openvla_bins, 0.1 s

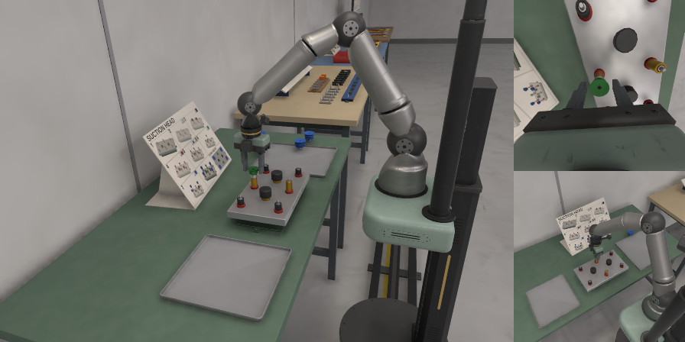R -12 -9 1318, 5 90 44, 89 16 -43, 48. Base. Camera 700, -5 -90 -44

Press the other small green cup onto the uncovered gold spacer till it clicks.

129 119 127 128 127 128 126 128 128 128
